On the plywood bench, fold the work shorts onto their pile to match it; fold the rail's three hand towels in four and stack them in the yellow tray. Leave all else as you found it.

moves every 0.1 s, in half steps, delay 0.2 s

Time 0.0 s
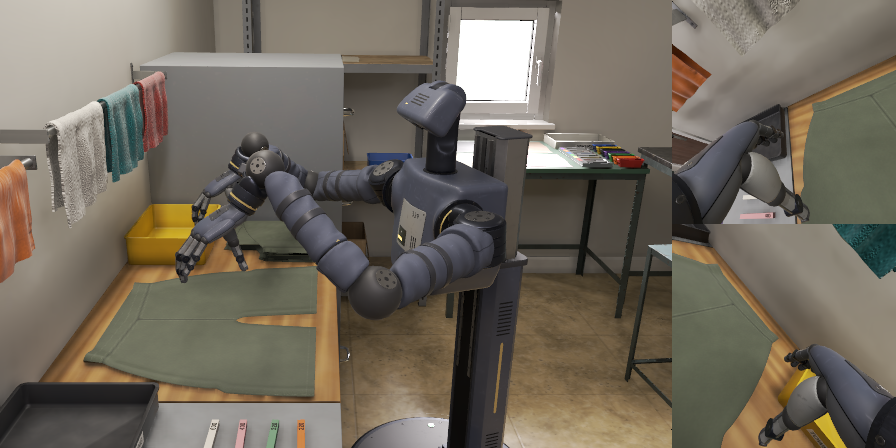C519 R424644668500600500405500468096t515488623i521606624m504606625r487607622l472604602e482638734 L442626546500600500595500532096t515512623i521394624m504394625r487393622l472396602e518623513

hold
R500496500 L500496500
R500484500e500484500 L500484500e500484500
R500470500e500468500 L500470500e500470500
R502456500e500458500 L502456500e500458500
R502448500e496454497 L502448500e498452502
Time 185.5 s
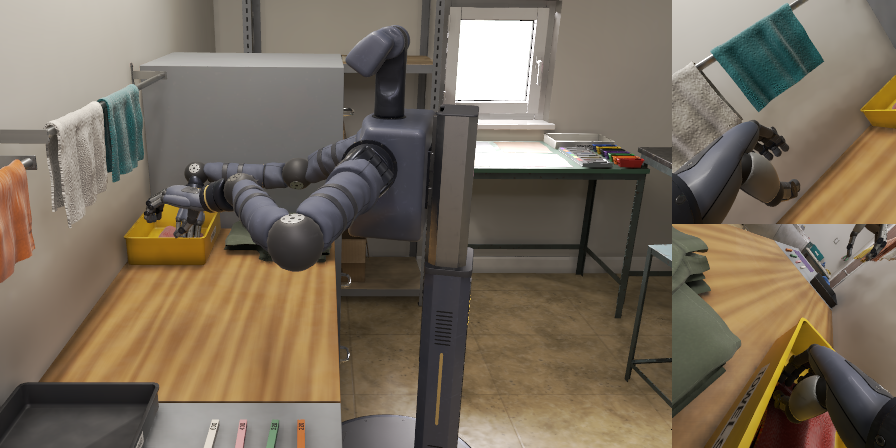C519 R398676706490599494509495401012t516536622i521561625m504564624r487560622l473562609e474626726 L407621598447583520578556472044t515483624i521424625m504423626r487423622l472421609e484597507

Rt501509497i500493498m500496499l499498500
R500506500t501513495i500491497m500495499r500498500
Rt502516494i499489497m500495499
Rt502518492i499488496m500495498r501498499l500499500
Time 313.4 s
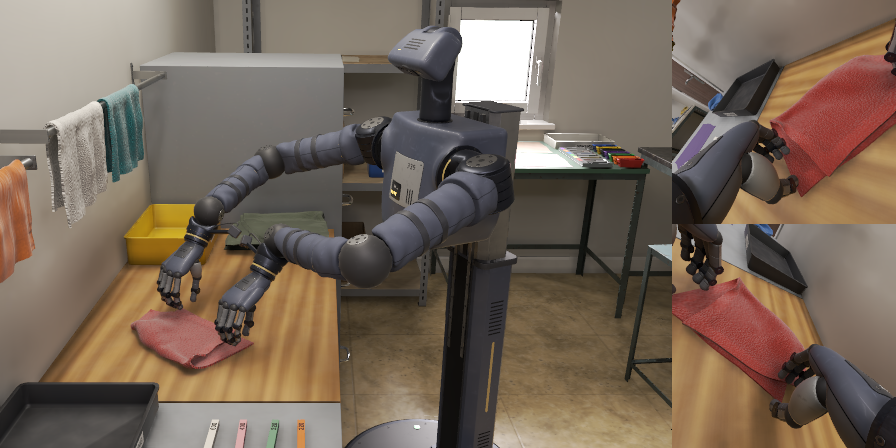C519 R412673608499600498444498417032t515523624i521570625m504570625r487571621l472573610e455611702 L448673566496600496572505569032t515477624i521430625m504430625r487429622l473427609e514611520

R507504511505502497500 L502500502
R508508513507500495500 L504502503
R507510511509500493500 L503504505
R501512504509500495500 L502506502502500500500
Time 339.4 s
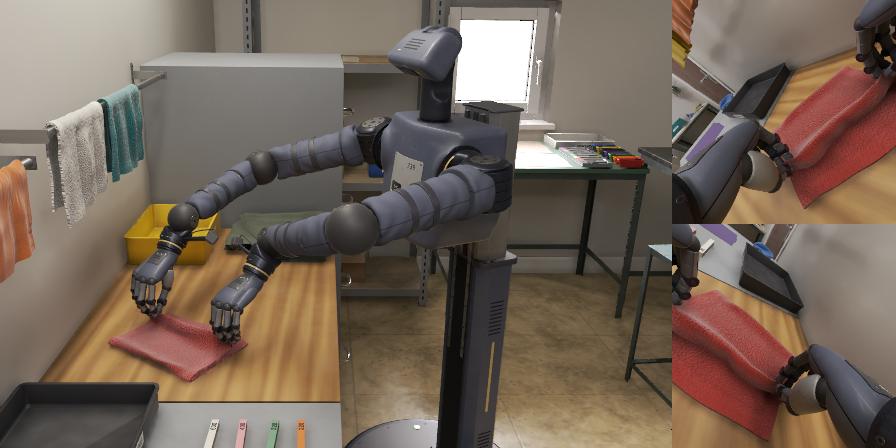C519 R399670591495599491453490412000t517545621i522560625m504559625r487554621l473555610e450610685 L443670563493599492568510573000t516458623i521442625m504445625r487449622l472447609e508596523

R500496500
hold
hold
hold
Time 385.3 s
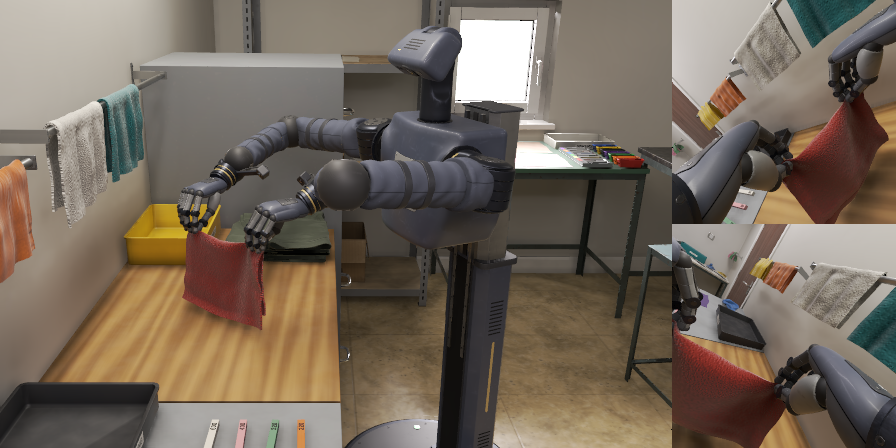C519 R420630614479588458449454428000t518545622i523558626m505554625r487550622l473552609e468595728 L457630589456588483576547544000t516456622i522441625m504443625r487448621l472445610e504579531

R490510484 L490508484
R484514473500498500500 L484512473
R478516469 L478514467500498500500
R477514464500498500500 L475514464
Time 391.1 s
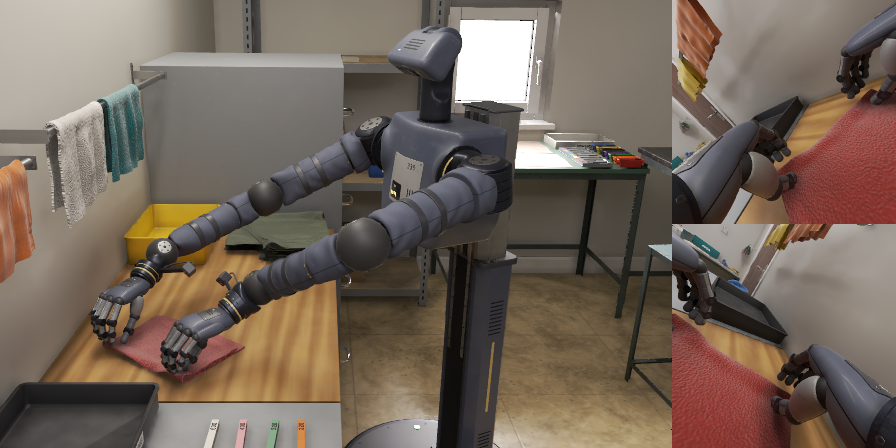C519 R385674564485589457456455422025t515527624i521567625m504567625r487567622l473569609e456624658 L422674538461589477569545557025t515472624i521433625m504433625r487433621l472431610e513602519

R502482500r500503500 L500482500t501505500
R505462505t500495500i500504500m500504500r500504500l500504500 L502464500t500506500i500497500m500496500r500496500l500496500
R509448509500502500500i500503500r500504500l500503500 L502450502500502500500i500497500m500496500r500497500l500496500e506466487
R510448512502506498500t501496500i500504500m500503500r500504500l500504500e472440542 L501448504500506498500t500503500i500496500m500496500r500496500l500496500e506460487
R511460508502510498500e473426531 L502460502502510498500e508468483
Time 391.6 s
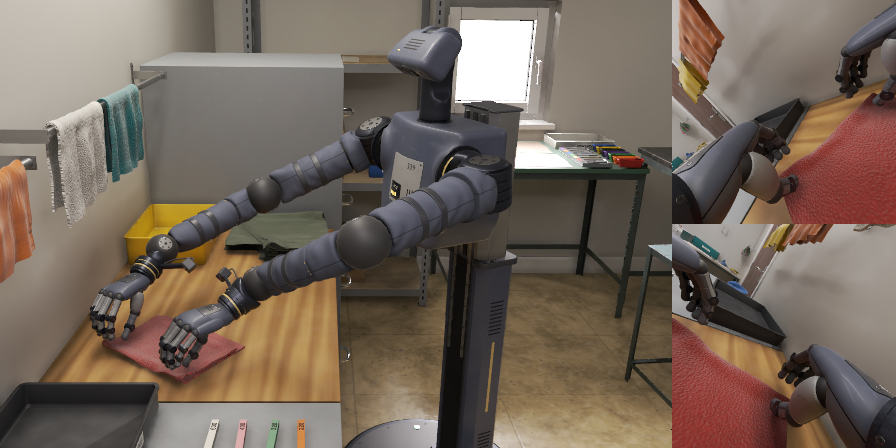C519 R386669564485589457456455422033t514523624i521571625m504571625r487571622l473573609e453620664 L423669538461589477569545557033t515478624i521429625m504429625r487429621l472427610e513598517

R511476508503512496500e479424521 L500476500503512496500
R515488508503512492500t500499500e488456516 L500486500503514494500
R513488510503514492500t500498500i500501500m500502500r500501500l500501500e497488522 L500486498503516494500t500502500i500499500m500499500r501499500l500498500
R516484514505518493500e502510529 L500480500503520494500
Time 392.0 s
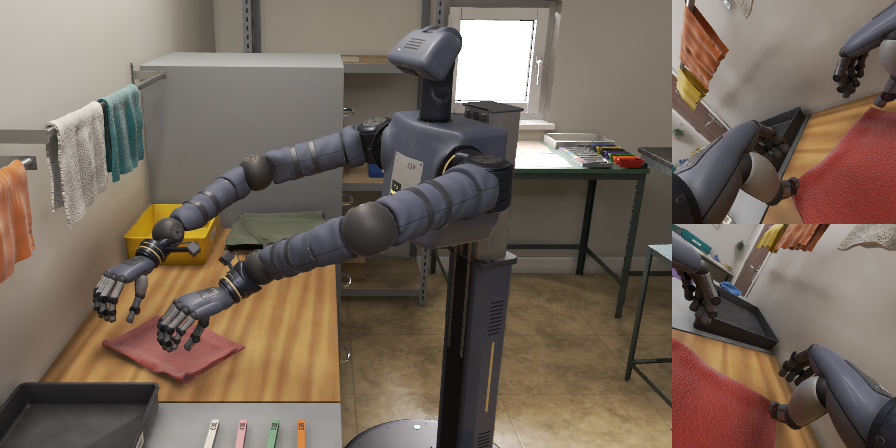C519 R388662566483590460450457425038t515520624i521574625m504573625r487574622l473576609e448606669 L423662539461590481574543552039t515480624i521426625m504426625r487426621l472424610e516593514

R522476519505524493500t500499500e503516533 L498474502503524492500r500499500
R525472524505528493500t500498500i500502500m500502500r500502500l500502500 L500474502503528490500t500502500i499498500m500498500r500498500l500499500
R529472526507530493500 L500474502505530491500
R532474529507530493500t500498500i500502500m500502500r500503500l500503500 L497476504505532491500t500502500i500498500m500498500r500498500l500498500
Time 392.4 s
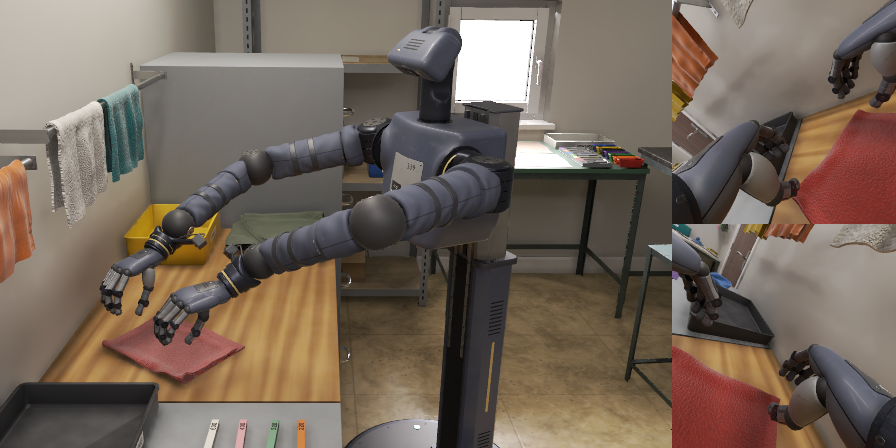C519 R392658570483592465438462432041t515519624i521575625m504575625r487575622l473577609e449609676 L422658539463592489583538540041t515481624i521425625m504425625r488425621l472422610e520587509

R537478527507530493500 L498478502505532491500
R537484527507530491500t500498500i500502500m500502500r500502500l500502500 L497482504505532491500t500502500i500498500m500498500r500498500l500497500e508462497
R537488523507530491500t500498500 L495486503503532490500t500502500m500498500e501456506
R535492521507528491500t500497500i500503500m500502500r500502500l500502500 L495490505503532490500t500503500i500498500m500497500r500497500l500498500e496458512
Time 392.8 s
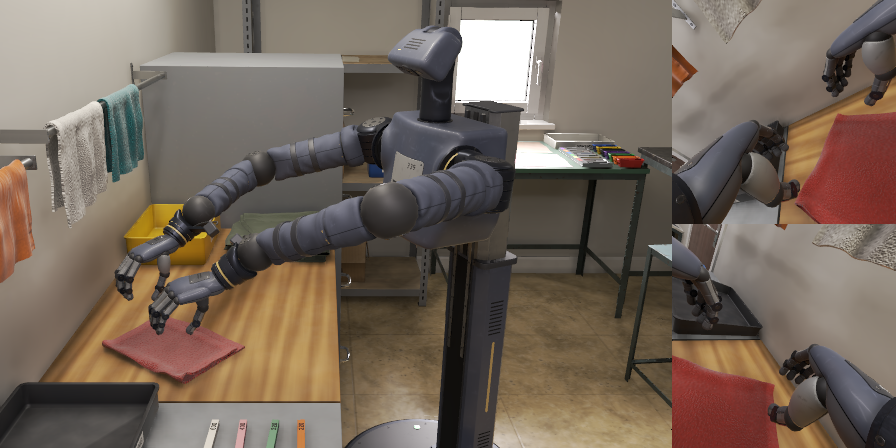C519 R399653576481595474422469446045t515517624i521577625m504577625r487578622l473580609e450611680 L422653540469595500593530521045t515483624i521423625m504423625r488423621l472420610e523580507

R532496519505528493500t500498500 L497496506503532490500m500498500e492464515
R525498512503522494500 L497496506503524494500e495480509
R514500504 L498496502502512498500e503506496
L500500500e510534483
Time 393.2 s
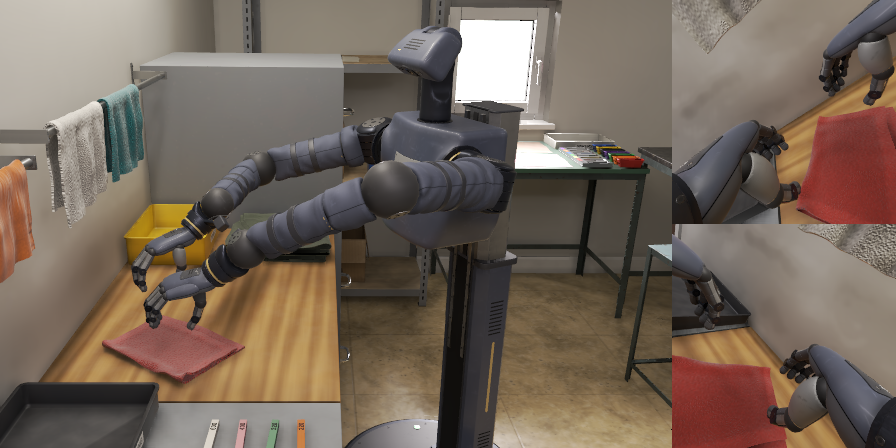C519 R406651581481596481411475462050t515514624i521580625m504579625r487580622l473582609e450611680 L422651542477597509597524499051t515486624i521421625m504420625r488420621l472418610e522573510

R500500500 L500502498500500500500e515546478
Le517550478
L500500500e515552482
Re500500500 Le514554484
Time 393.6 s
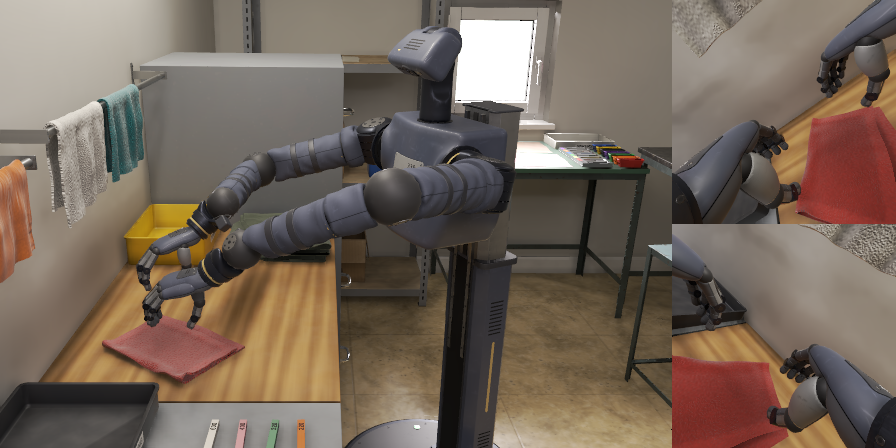C519 R407651581482597482410476464051t515514624i521580625m504579625r487580622l473582609e450611679 L422651542477597510597523496051t515486624i521421625m504420625r488419621l472418610e525581506

Re500500500 Le514556488
Le516556490
Le513552494
R502500500500502500500t500499500m500501500r500501500l500501500 Lt500501500i500499500m500499500l500499500e510550497
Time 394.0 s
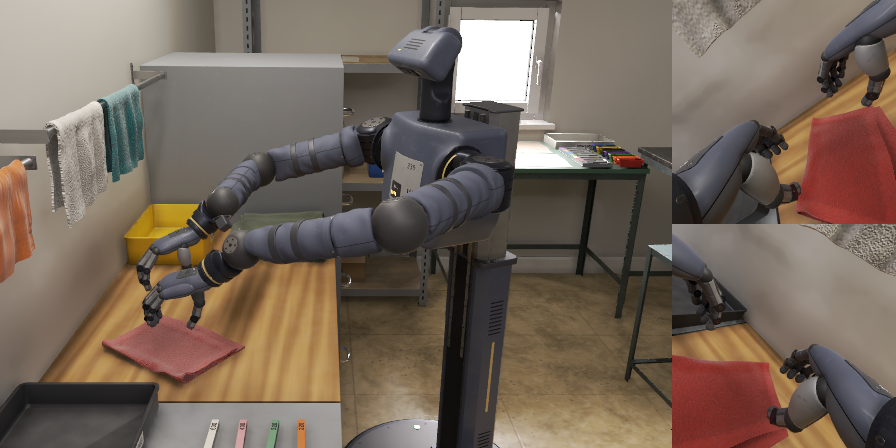C519 R407651581482597482410476464051t515514624i521580625m504579625r487580622l473582609e450611680 L422651542477597510597523496051t515486624i521421625m504420625r488419621l472418610e527593503

R511498506500510498500 L499500504500512498500e502532502
R523498509499518496500t500498500i500501500m500502500r500502500l500501500 L497500508501524496500i500498500m500499500r500499500l500498500
R531500512499524496500 L493498509501532496500t500501500
R532502515499528496500t500498500i500502500m500502500l500502500 L490498511501532496500t500502500i500498500m500499500r500498500l500498500
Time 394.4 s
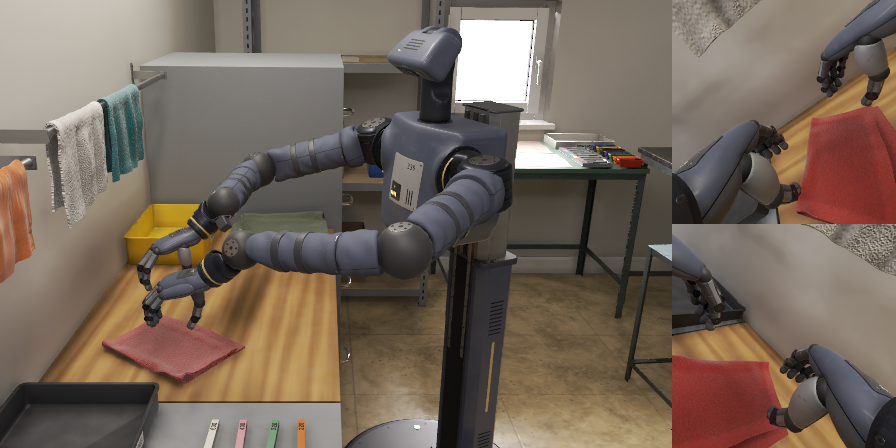C519 R409651582482597483408477469052t515513624i521580625m504580625r487581622l473583609e450611679 L422651542479597512597522491052t515487624i521420625m504419625r488419621l472417610e528599503

R532500515499528494500 L490498513501534496500
R533500513499526494500t500498500i500502500r500502500 L490500513499534494500i500498500m500498500r500498500
R533500511499526496500t500499500m500501500 L490500513499534494500
R533500511499526496500t500498500i500502500m500502500l500501500e501504480 L490500515501534496500t501502500i500498500m500498500r500498500l500499500
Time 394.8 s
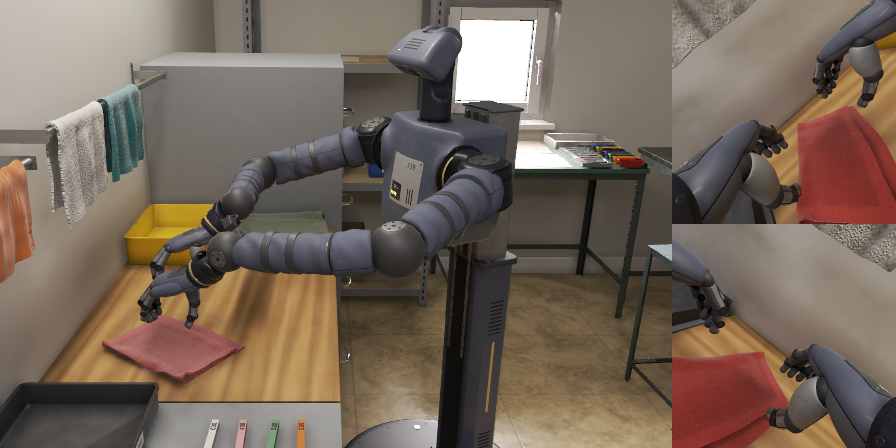C519 R415651585482597485403481488056t515511624i521582625m504582625r487582622l473585609e450614676 L420651545486598516593519468055t514488624i521418625m504418625r488418621l472415610e524601507

R533500509499526494500t500499500e499500478 L488500516501534496500
R533500509499526494500t500499500r500501500l500501500e502506474 L488500516501532496500t500502500
R527500506501522496500 L490498515501528496500t500501500m500499500l501499500
R522500503500516498500 L492500511500520498500
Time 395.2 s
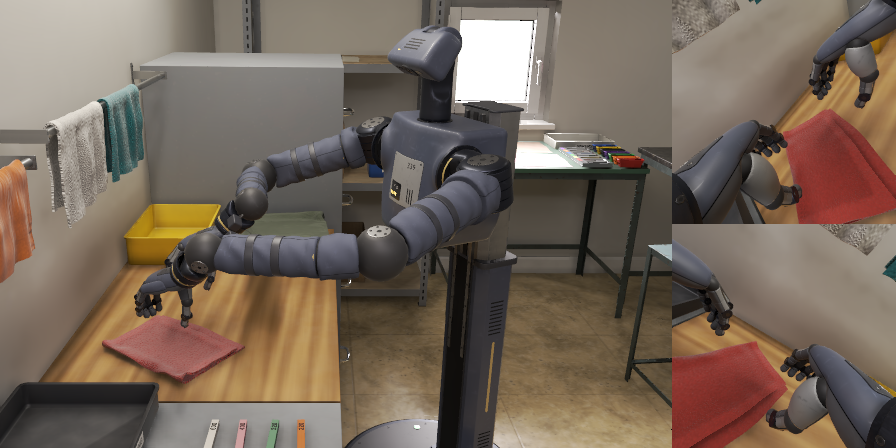C519 R422652587483598487402484507059t515510624i521584625m504584625r487584622l473586609e451615672 L418651548494598519583516446059t515490624i521416625m504416625r487416621l472414610e516604515

R512500502500510498500 L497500506500512498500
hold
hold
hold
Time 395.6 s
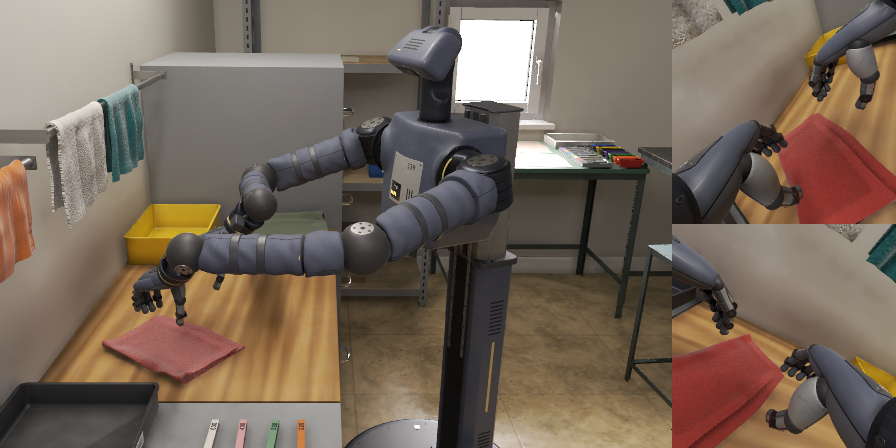C519 R426651588484598489403486518059t515510624i521584625m504584625r487584622l473587609e451616669 L417651550499598520575514436060t515491624i521416625m504416625r487416621l473413610e512605520

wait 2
R500500498 L501500496
R503500496 L503500494 B500500497
R503500494500498500500 L503500492500498500500 B500500494
R503500492 L505500495 B500500490
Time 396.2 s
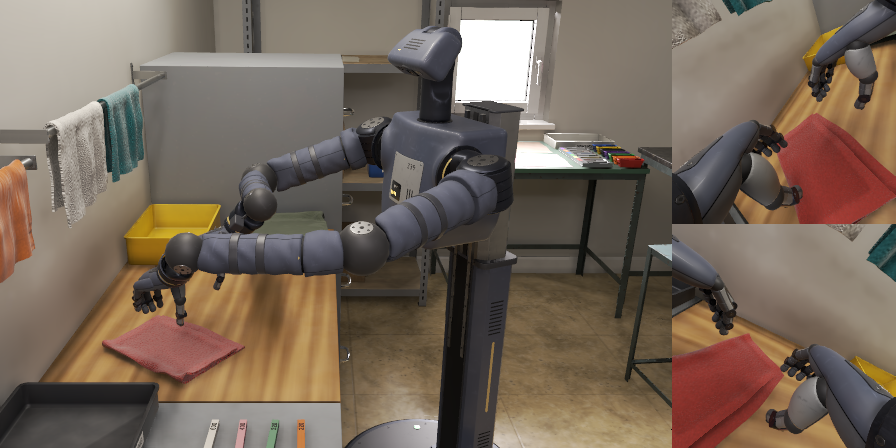C519 R426652588484598489403486517059t515510624i521584625m504584625r487585622l473587609e451616669 L417651550498598520576514436060t515491624i521416625m504416625r487416621l473413610e512605519

R503500490500498500500 L505500491498498500500 B500500488
R504500486500496500500 L508500485498496500500 B500500486
R505500478 L511498477500496500500 B500500484
R508498473500494500500 L516498472502496500500 B500500482
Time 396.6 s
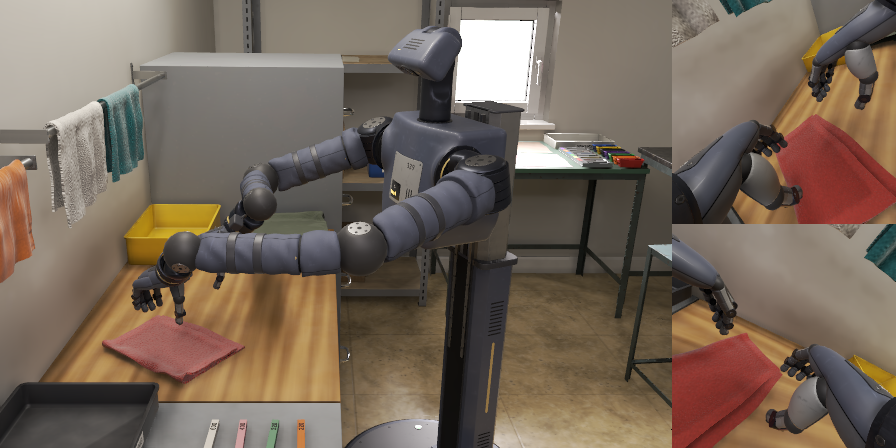C519 R426652590484598489403486519059t515510624i521584625m504584625r487585622l473587609e453617671 L415651552499598519575514435060t515491624i521416625m504416625r487416621l473413610e510604519

R508498471500494500500 L517500468500494500500 B500500480
R511500467500492500500 L519500464500492500500e525496469 B500500478
R511500465500492500500 L521500463500492500500e525494467 B500500477
R512500461500492500500 L522498459500492500500e531496466 B500500477
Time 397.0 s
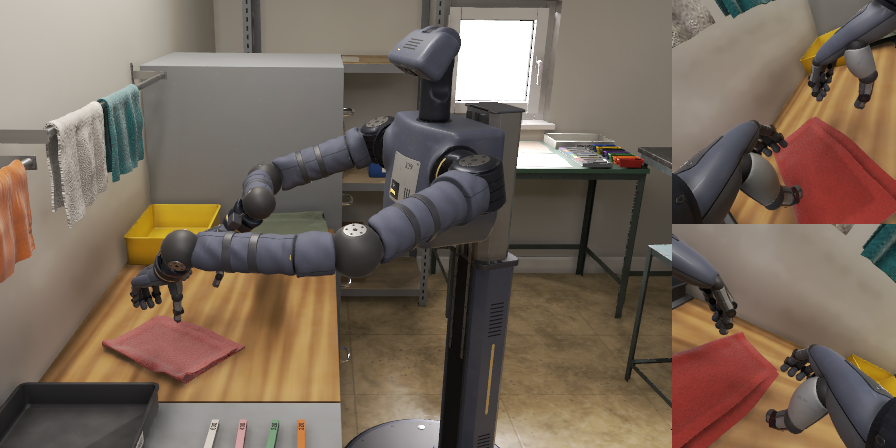C519 R425651592484598489403486520059t515510624i521584625m504584625r487585622l473587609e455617673 L414651554499598520574514434060t515491624i521416625m504416625r487416621l473413610e509605517

R512498457500492500500 L523500455500492500500e533498466 B500500477
R513498453498492500500 L525502451500492500500 B500500477
R512500455498490500500 L525500451500492500500 B500500476
R510500457500490500500e501494468 L525500453500490500500 B500500477
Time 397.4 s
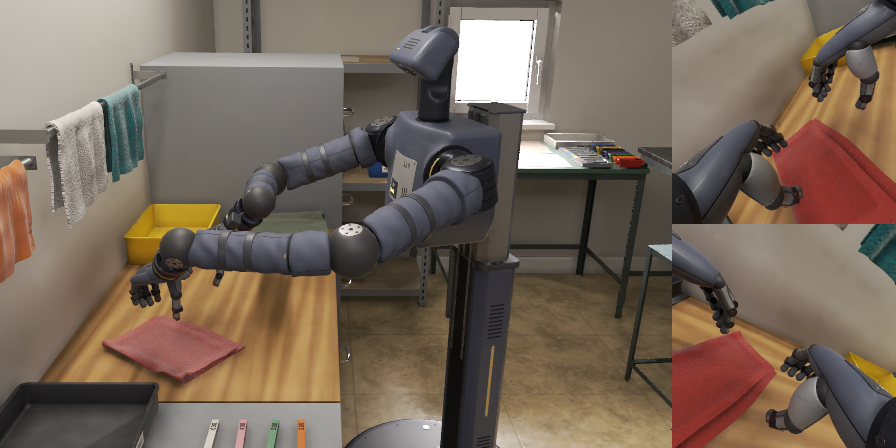C519 R425651593484598490403486521059t515510624i521584625m504584625r487585622l473587609e459616674 L414651556499598520573514433060t515491624i521416625m504416625r487416621l473413610e507604513

R510500457500492500500e501492466 L523498455500490500500 B500500478
R512498455500492500500e501494466 L523500453500492500500 B500500479
R514500458500492500500 L523500453500492500500 B500500480
R512500459500492502500 L522500457500492500500 B500500482
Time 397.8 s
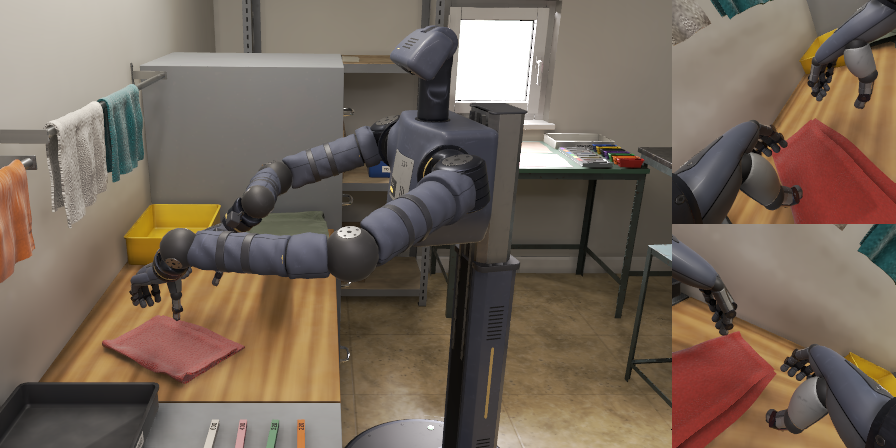C519 R425651593484598489403487521059t515510624i521584625m504584625r487585622l473587609e462615674 L414651556499598520573514433060t515491624i521416625m504416625r487416621l473413610e507604510

R509500463500492502500 L520498458500492500500 B500500485
R509500465500492500500 L519500462500494500500 B500500487
R508498469500494500500 L517500466500494500500 B500500489
R508498475500494500500 L514500472500494498500 B500500491
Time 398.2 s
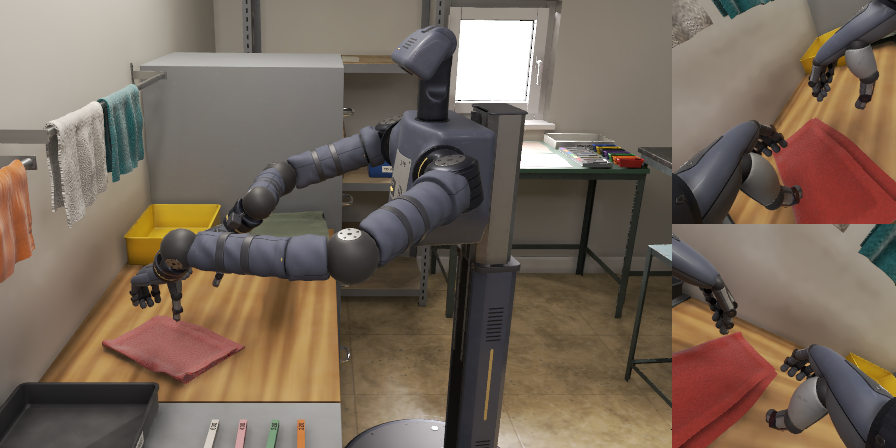C519 R425652592483598489403486521059t515510624i521584625m504584625r487585622l473587609e464615673 L414651555498598520574514434060t515491624i521416625m504416625r487416621l473413610e507604508

R507500479 L511500477500496498500e518492486 B500500494
R504500482498496500500 L511500481500496500500
R504500486 L508498485
R504500488500498500500 L508500489500498500500
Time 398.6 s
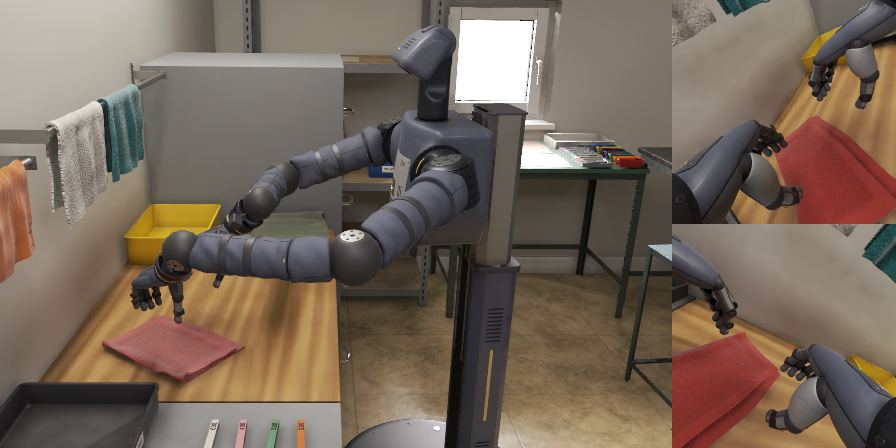C519 R426652590484598489403486519059t515510624i521584625m504584625r487585622l473587609e466615671 L415651552499598520575514435060t515491624i521416625m504416625r487416621l473413610e509603506

R503500492 L505500491
L503500496
hold
hold
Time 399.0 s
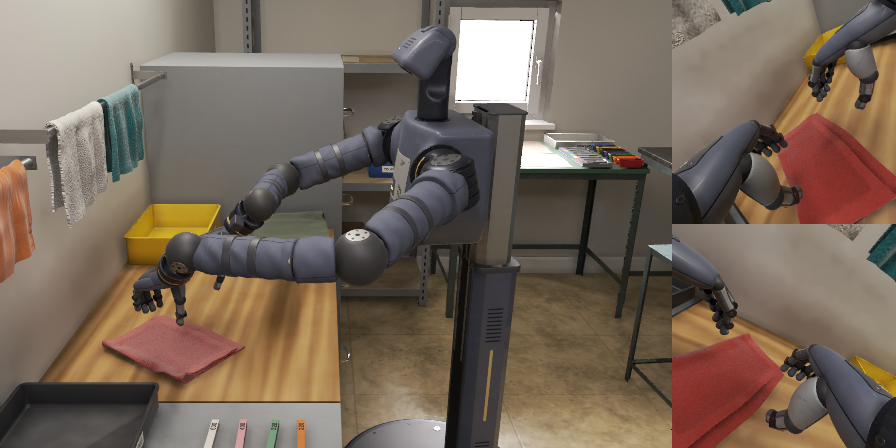C519 R426652588484598489403486518059t515510624i521584625m504584625r487585622l473587609e466615670 L417651550498598520576514436060t515491624i521416625m504416625r487416621l473413610e511603504

hold
R500500498 L498500500
R495506491 L490506501500502498500
R490512484498502498500 L480512501498504498500t500499500m500501500l500501500
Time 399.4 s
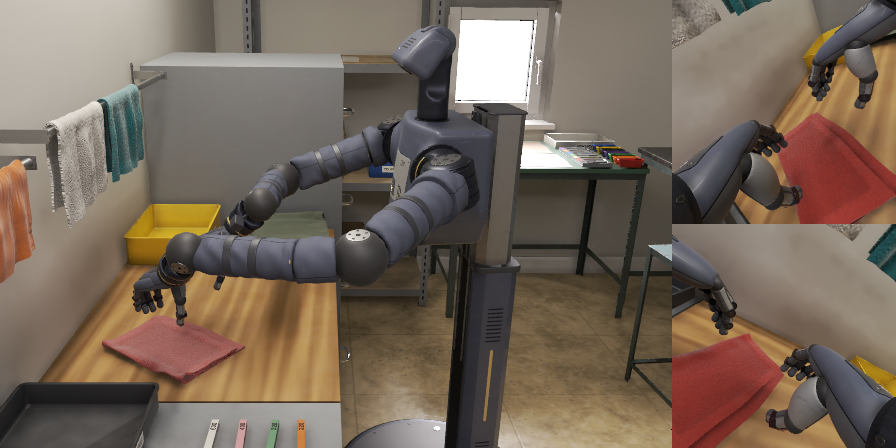C519 R426652588484598489403486518059t515510624i521584625m504584625r487585622l473587609e466615669 L417651550498598520576514436060t515491624i521416625m504416625r487416621l473413610e511603504

R485522476497506495500 L469522502497506495500
R484530469497508495500t500501500i500499500m500499500r500499500l500499500e507496465 L461530503497506495500i500501500r500501500
R484534469497506495500e503486464 L461534503497508494500
R484532473497506495500m500500501e502484468 L465534501497508494500t500498500l500501500
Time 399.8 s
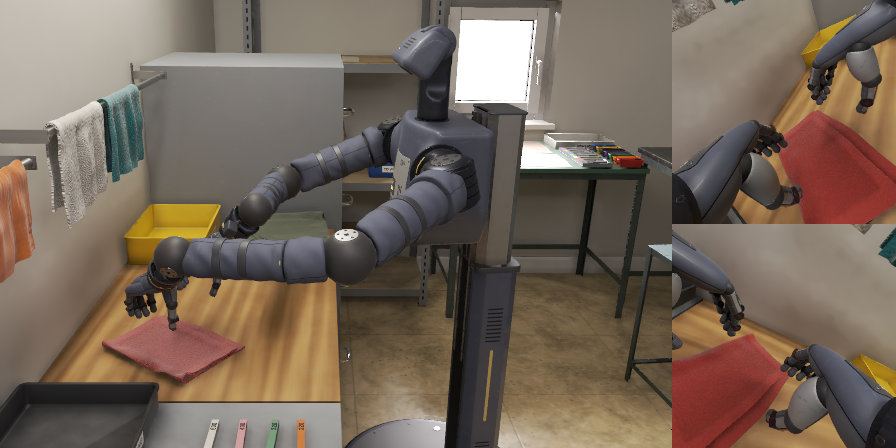C519 R424656583486598488403489521059t515510624i521584625m504584625r487584622l473586609e467616664 L411656550502598518573511433059t515490624i521416625m504416625r487416621l473414610e503605511

R487534480497506495500m500499500e506496471 L471536502497508495500t500499500m500501500
R490536482497506495500t500501500i500499500m500499500r500499500l500499500 L478538501497508495500t500499500i500501500r500501500
R493540489497508494500 L484538502497508494500
R495538493497506495500 L490540503497508495500
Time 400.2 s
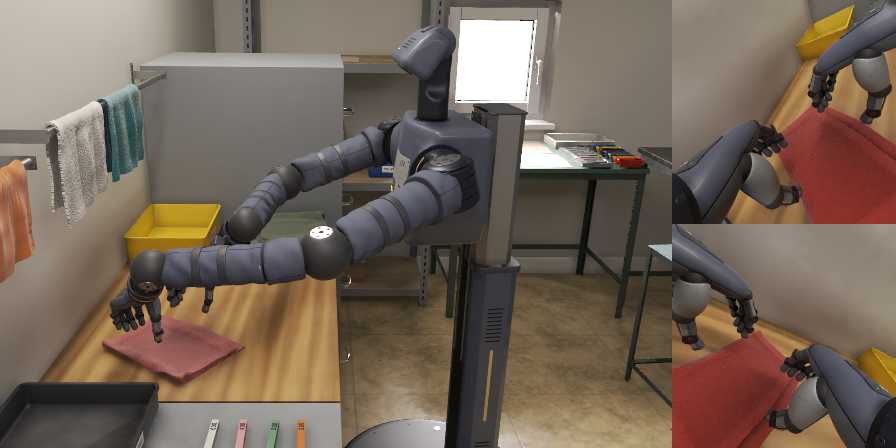C519 R421664578489598486404493526057t515511624i521583625m504583625r487584622l473585609e469615657 L405663550507598516569507428057t515489624i521417625m504417625r488417621l473415610e494608523

R499540496496504497500 L496542501
R500542500 L500542500
R502534500 L500534500500500500500
R502526500 L500526498
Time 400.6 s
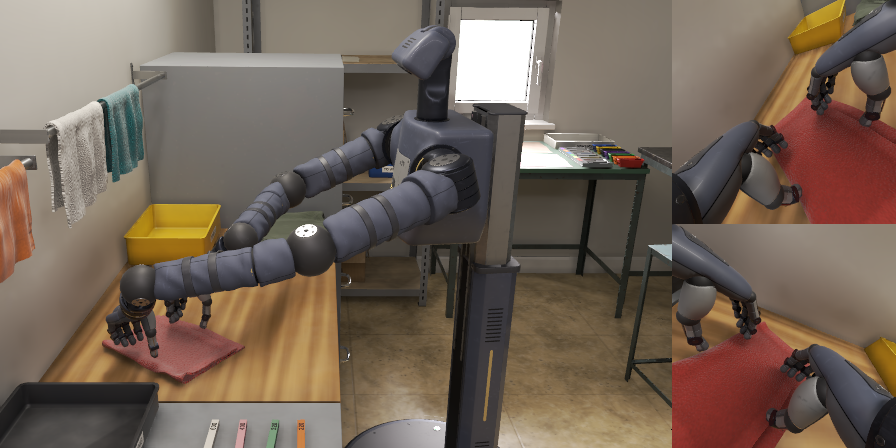C519 R420672577491598484404496529056t515511624i521582625m504583625r487583622l473585609e471619655 L403672550510598515567504426057t515489624i521418625m504417625r488417621l473415610e489611532

R500514500 L500514500
L500504500
hold
hold
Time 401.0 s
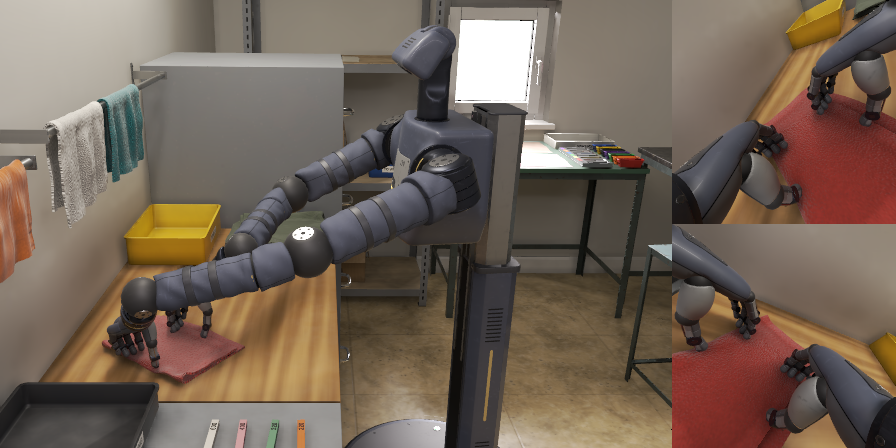C519 R420676577491598484404496529056t515511624i521582625m504583625r487583622l473585609e472621655 L403676550510598515567504426057t515489624i521418625m504417625r488417621l473415610e488612534

hold
hold
R500500502
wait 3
L500502500
R500502500 L502504500
L502504502
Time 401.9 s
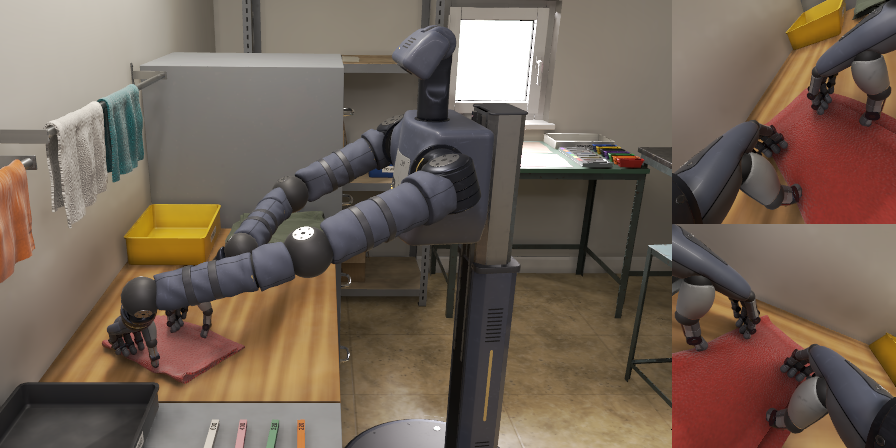C519 R420676577491598484404496529056t515511624i521582625m504583625r487583622l473585609e472621655 L403676550510598515567504426057t515489624i521418625m504417625r488417621l473415610e488612535

R500502500 L500504502
R500502500 L500506502
R500504500
Rt500506500i500497500m500499500r500494500l499494500 Lt500494500i500503500m500501500r500506500l499506500
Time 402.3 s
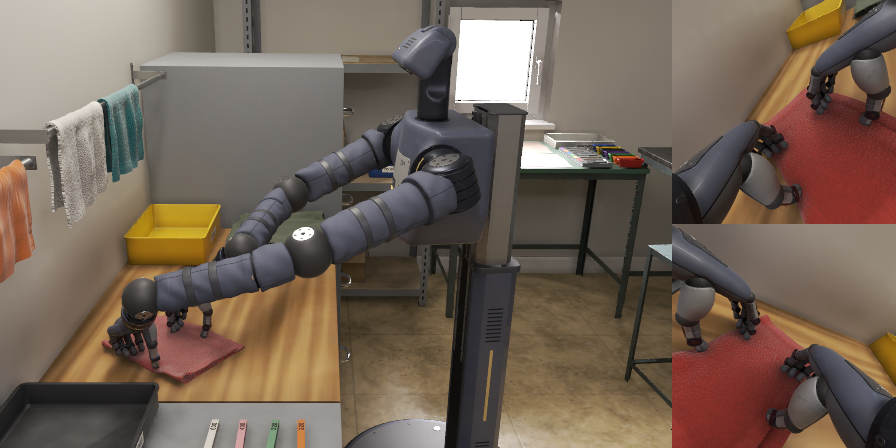C519 R420676577491598484404496529056t515511624i521582625m504583625r487583622l473585609e472621655 L403677550510598515567504426056t515489624i521418625m504418625r488417621l473415610e488613535

Rt501519498i500490500m500495500 L502504500t501482498i500509500m500505500
R500504500t502531494i500484499m500491499 L502506500t502471495i499515499m500508499
Rt502527494i500485498m500490499r500495500l500496500 Lt502474494i499515498m500509499r500504500l500504499
Rt501512497m500491499r500492500l500493500 Lt500488497i500509498m500508499r500507500l500507500
